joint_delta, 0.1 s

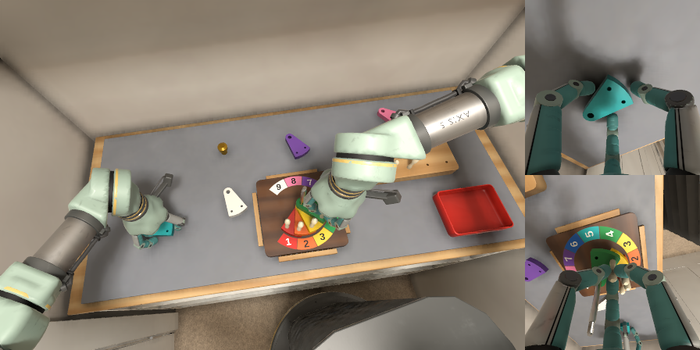R joints 109 15 -107 110 -102 84 122, 424 -4 126, 3 5 -100, -57 82 2, 7, tips 0 -11 146, 10 5 146, -10 6 146. L joints 98 50 -115 85 -108 85 -100, 539 368 26, 0 0 -100, -30 -95 0, 55, tips 0 36 146, 31 -18 146, -31 -18 146. Torso joints 299. Base. Camera 284 151 683, 43 -9 -90, -30 -95 -5

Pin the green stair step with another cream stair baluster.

R499500500500500500500493t500503499i496498498m505497498 L500500500500500500500492t500496500i496502500m504502500 B500500500
